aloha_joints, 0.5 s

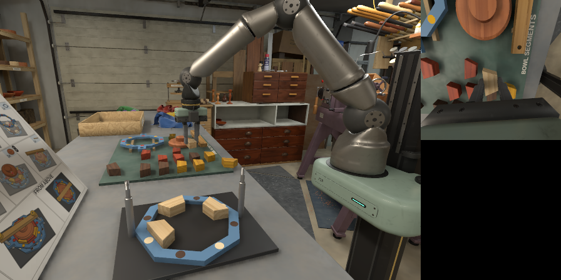R joints 26 34 -5 94 4 52 51, 519 -270 71, 0 0 -100, -99 -11 0, 29. Torso joints 521. Base. Camera 646 517 293, -24 -93 -27, -97 24 1
[0.449, 0.591, -0.092, 1.643, 0.070, 0.910, 0.892, 0.26, 0.521, 0.000, 0.000, 0.000]

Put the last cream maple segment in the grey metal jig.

[0.351, 0.465, 0.101, 1.771, -0.058, 0.913, 0.596, 0.16, 0.521, 0.000, 0.000, 0.000]
